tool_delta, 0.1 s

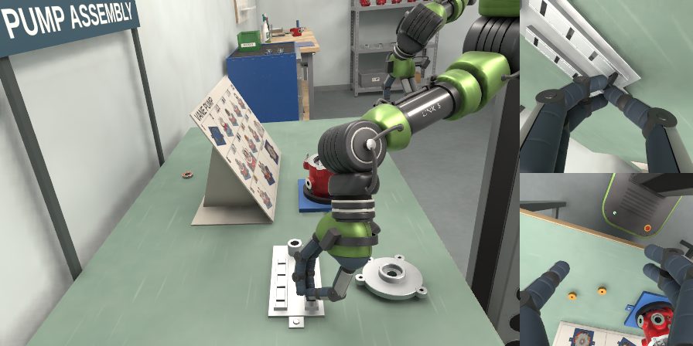R 367 319 1079, 0 100 0, 31 0 -95, 82, tips 0 -51 145, 12 49 146, -12 49 146. L 42 428 482, -46 88 10, 47 34 -81, 0, tips 0 6 144, 12 -7 146, -12 -4 145. Base. Camera 1319, -4 41 91, 100 9 0

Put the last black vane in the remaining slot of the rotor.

R500500500500500500501t500500500i500500500m500500500 L498497494t500496499i500505498m500502500 B500500500
